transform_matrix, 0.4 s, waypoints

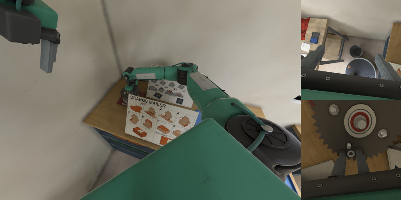R 701 -211 108, 0 -1 -100, 52 -86 1, 22. L 379 100 619, 10 59 -80, 64 -66 -40, 110. Base. Head -30 49. Camera 124 -40 715, 57 -33 -75, -50 -87 0
right matrix: 0.856 0.518 -0.003 0.701 0.518 -0.856 -0.011 -0.211 -0.008 0.007 -1.000 0.108; gripper: 0.022
left matrix: 0.761 0.641 0.097 0.379 0.477 -0.655 0.585 0.100 0.439 -0.399 -0.805 0.619; gripper: 0.110
base: 0.000 0.000 0.000
head: -0.520 0.851

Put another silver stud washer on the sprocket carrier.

right matrix: 0.855 0.518 -0.003 0.701 0.518 -0.855 -0.007 -0.211 -0.006 0.004 -1.000 0.107; gripper: 0.010
left matrix: 0.761 0.641 0.097 0.379 0.477 -0.655 0.586 0.100 0.439 -0.399 -0.805 0.618
head: -0.518 0.851
